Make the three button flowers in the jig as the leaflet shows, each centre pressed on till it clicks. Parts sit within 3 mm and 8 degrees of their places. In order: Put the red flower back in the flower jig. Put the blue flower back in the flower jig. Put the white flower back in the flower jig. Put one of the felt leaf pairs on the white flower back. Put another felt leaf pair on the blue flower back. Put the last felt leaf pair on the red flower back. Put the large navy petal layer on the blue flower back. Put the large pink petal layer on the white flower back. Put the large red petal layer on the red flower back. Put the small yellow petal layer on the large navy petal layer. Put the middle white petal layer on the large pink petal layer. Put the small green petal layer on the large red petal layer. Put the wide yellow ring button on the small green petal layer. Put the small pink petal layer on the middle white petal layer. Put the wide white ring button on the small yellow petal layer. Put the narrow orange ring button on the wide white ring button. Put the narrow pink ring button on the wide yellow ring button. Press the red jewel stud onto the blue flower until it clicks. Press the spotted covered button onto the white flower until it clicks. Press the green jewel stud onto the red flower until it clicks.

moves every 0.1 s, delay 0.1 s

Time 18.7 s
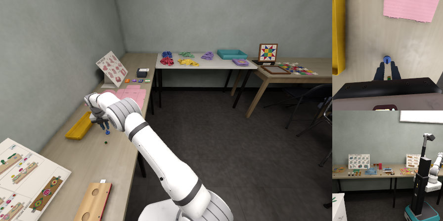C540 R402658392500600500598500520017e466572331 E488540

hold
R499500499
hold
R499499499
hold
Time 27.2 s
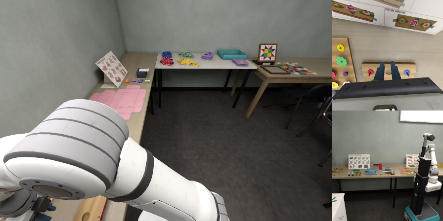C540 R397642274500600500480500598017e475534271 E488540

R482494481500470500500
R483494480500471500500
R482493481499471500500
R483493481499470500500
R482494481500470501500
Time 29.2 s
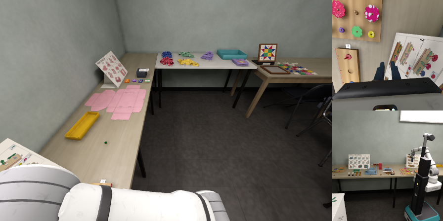C540 R371632245500600500402500482017e459549258 E488540

R500500497500499500500 B479500470
R500500499 B467501454
R500500501500500500500 B458502437
B451503424
B448505415
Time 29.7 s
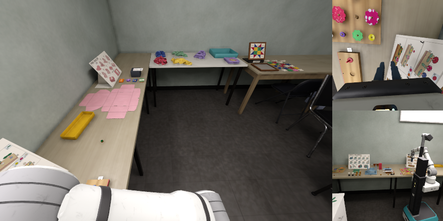C540 R370632245500600500402500482017e459549257 E488540

R500500500 B448506413
B452506416
B459508427
B469509445
R500501498 B483508467
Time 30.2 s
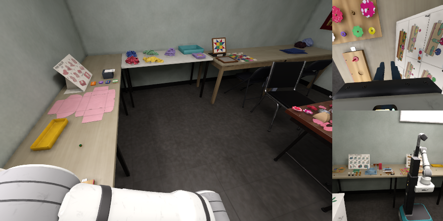C540 R371632245500600500402500482017e460549260 E488540

B493511495
R499501495 B494513514
B488512524
B480512539
R500499497 B472510557
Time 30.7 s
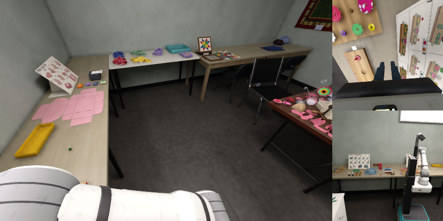C540 R371632244500600500402500482017e459549256 E488540

R500500497 B464509576
B457507592
R500500498 B452505604
R500500498500499500500 B448503615
B446501624
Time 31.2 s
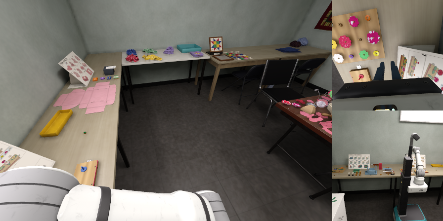C540 R370632243500600500402500482017e459549253 E488540

R500500500 B444498629
B445496629
B446494627
B447490617
B451490606
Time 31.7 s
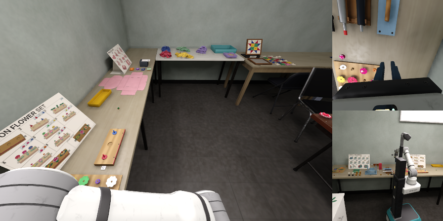C540 R371633243500600500402500481017e460549252 E488540

R500500501 B458490595
B460485569
R504498503 B464484545
R501498502 B474484532
R498503504500501499500 B483482513
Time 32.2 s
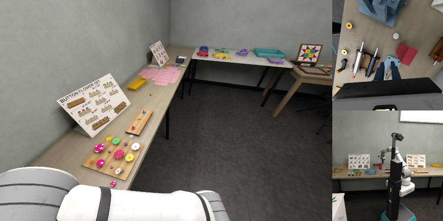C540 R371632244500600500402500481017e459549257 E488540

R500499504 B490481496
hold
R499501502
hold
hold
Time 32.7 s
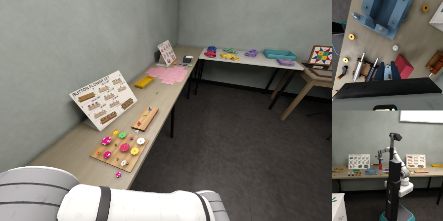C540 R371632244501600500402501482017e459549258 E488540

hold
hold
hold
hold
B500500500 E505501
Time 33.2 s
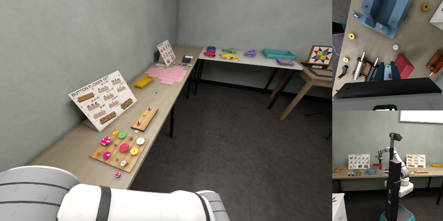C540 R371632244500600500402500482017e459549258 E488540

E525503
E557506
E592510
E621513
E635515
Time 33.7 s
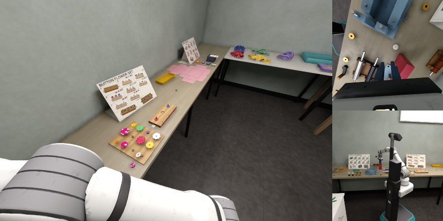C542 R381632283500600500401500512017e470548270 E505542

E633514
E615512
E582509
hold
hold
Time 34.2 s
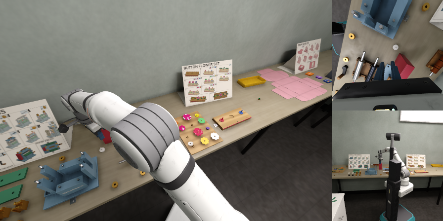C545 R428630339500600500421500562017e496547282 E536545

hold
hold
hold
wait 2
R495503501500488500500
R490506502500476501500
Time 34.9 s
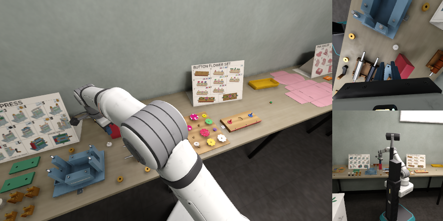C545 R430631341500600500420500560017e497548283 E538545

R487509502500470501500
R487507502500469501500
R487508501500469500500
R487508502500469500500
R489509501500470500500
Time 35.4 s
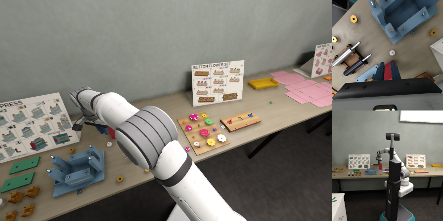C545 R423635342500600500400500510017e492554285 E538545

R491509501500471500500
R491513501500476500500
R492519501500483501500
R494527501500491501500
R498534500
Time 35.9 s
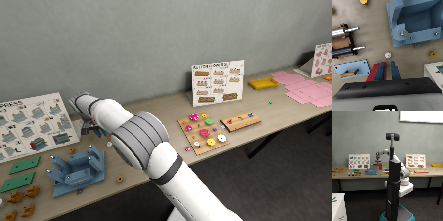C545 R419643343500600500404500473017e488559286 E538545

R499535500
R500530500
R500518500
hold
hold
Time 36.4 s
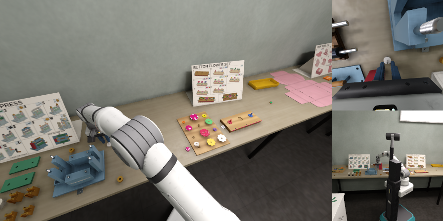C545 R419655343500600500404500473017e486564288 E538545

hold
hold
R501507501
R501514502
R501518501
R501516500
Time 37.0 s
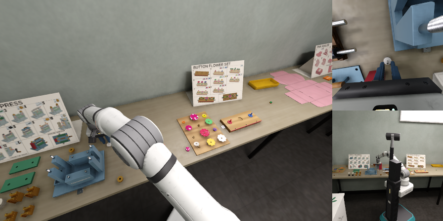C545 R419659343500600500404500473017e486566289 E538545

R500511500
R500506500
R500502500
hold
R500500500
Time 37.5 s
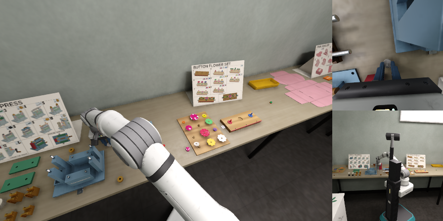C545 R419663343500600500404500473017e485567290 E538545

R500500500500500500483
hold
hold
hold
hold
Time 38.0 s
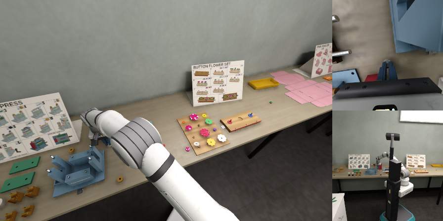C545 R419663343500600500404500473005e485567290 E538545

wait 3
R500488500
R500474500500501500500
R503459501500505500500
R508454502500509500500
R524454506500515500500
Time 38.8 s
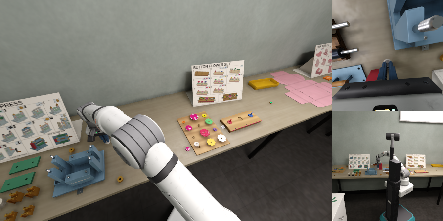C545 R420649344500600500402500480005e488561288 E538545

R542461509500519499500
R557476513500519499500
R564490514500518499500
R566498515500517500500
R567499515500516500500
